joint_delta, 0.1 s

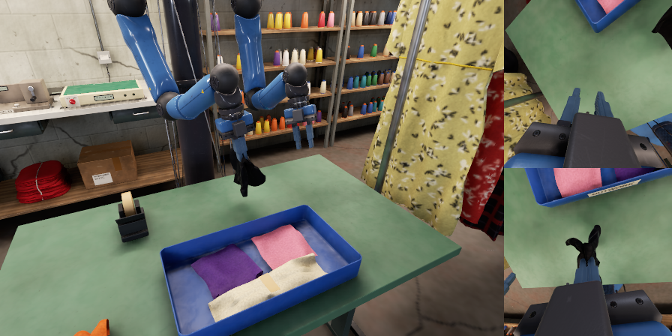R joints -21 25 96 7 -113 24, 550 -14 181, 9 15 -98, -1 -99 -15, 3. L joints 0 9 115 0 -102 -45, 539 215 168, 38 0 -93, -66 -71 -27, 30. Torso joints 716. Base. Camera 1225 -290 548, -79 36 -49, 42 91 -1

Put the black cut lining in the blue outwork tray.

R526506497537513491501 B500500500
